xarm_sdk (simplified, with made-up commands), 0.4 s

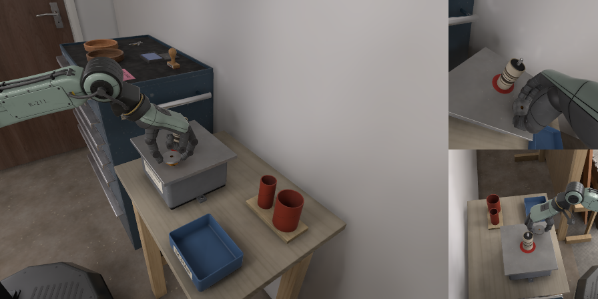R 570 53 163, 0 0 -100, 97 26 0, 41, tips 19 25 148, 31 85 150, 8 86 150, -14 51 67. Camera 588 -554 593, 17 81 -57, 98 -18 3
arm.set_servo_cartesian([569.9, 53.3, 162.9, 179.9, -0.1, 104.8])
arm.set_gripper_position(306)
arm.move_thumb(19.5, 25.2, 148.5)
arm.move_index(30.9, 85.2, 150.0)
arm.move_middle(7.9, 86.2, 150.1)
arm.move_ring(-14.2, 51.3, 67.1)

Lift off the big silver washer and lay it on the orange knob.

arm.set_servo_cartesian([570.7, 53.6, 161.0, 179.9, -0.1, 104.8])
arm.set_gripper_position(321)
arm.move_thumb(19.4, 24.1, 148.5)
arm.move_index(30.9, 86.2, 150.0)
arm.move_middle(8.0, 87.2, 150.0)
arm.move_ring(-14.2, 51.4, 67.0)
